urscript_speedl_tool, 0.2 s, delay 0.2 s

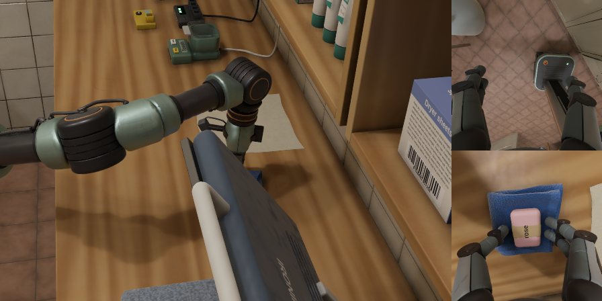R 42 880 1077, -8 100 0, 8 0 100, 60, tips 0 -39 145, 12 38 147, -12 37 146. L -813 899 1530, 0 100 0, 84 0 -55, 126, tips 0 75 145, 12 -74 147, -12 -74 147. Camera 917, 2 60 80, 100 -3 0

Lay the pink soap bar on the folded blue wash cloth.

speedl(in_tool([0.005, -0.003, -0.069, 0.00, 0.00, 0.00]), a=5) # right
rq_move(135) # right
set_thumb([0.000, 0.000, 0.000]) # right
set_index([0.000, 0.000, 0.000]) # right
set_middle([0.000, 0.000, 0.000]) # right
speedl(in_tool([0.000, 0.000, 0.000, 0.00, 0.00, 0.00]), a=5) # left
rq_move(0) # left
set_thumb([0.000, 0.000, 0.000]) # left
set_index([0.000, 0.000, 0.000]) # left
set_middle([0.000, 0.000, 0.000]) # left
